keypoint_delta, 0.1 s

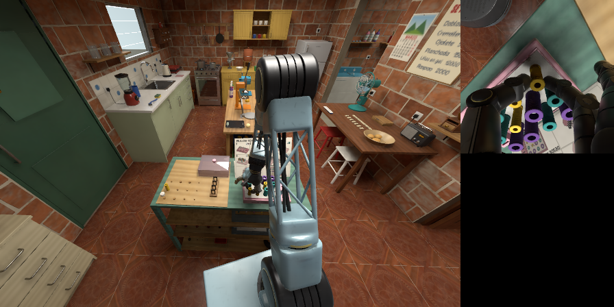R 126 796 590, -5 100 6, -68 -7 73, 16, tips 0 -21 175, 30 95 176, 0 18 177, -30 94 176. Base. Head -15 41. Camera 1766, 0 65 76, 100 0 0

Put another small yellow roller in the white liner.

R500501500503500497497500504t500499500i500500500m500501500r500500500 B500500500
